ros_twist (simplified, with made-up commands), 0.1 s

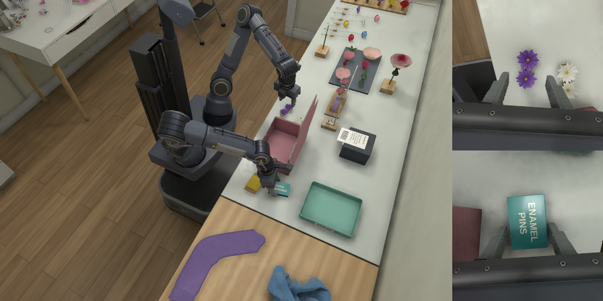R 516 -191 17, 32 7 -95, 21 -98 0, 63. L 400 217 77, 5 19 -98, 97 -25 0, 57. Base. Camera 668 -806 1117, -30 50 -81, 88 46 -4

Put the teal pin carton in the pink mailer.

right_twist: {linear: {x: 0.000, y: 0.000, z: 0.000}, angular: {x: 0.00, y: 0.00, z: 0.00}}
right_gripper: {position: 0.059}
left_twist: {linear: {x: 0.000, y: 0.000, z: 0.000}, angular: {x: 0.00, y: 0.00, z: 0.00}}
left_gripper: {position: 0.057}
cmd_vel: {linear: {x: 0.000, y: 0.000}, angular: {z: 0.00}}
